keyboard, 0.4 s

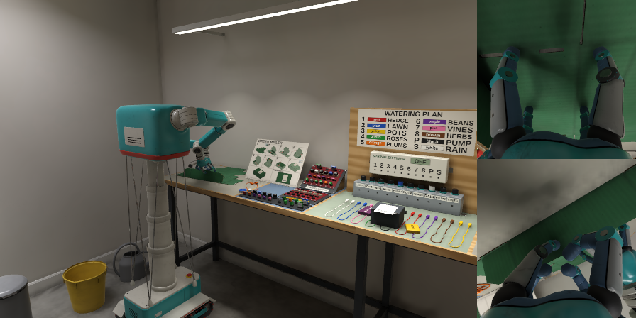R -240 544 2296, 15 88 45, 26 -47 84, 8, tips 0 -2 124, 20 0 91, 0 19 91, -20 0 91. L -249 592 2431, 0 100 0, -8 0 100, 126, tips 0 73 123, 73 0 123, 0 -73 123, -73 0 123. Base. Camera 1454, 0 20 98, 100 2 0

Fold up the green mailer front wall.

R> d3 f4 w6 k1 j1 x8 thumb 0 2 -1
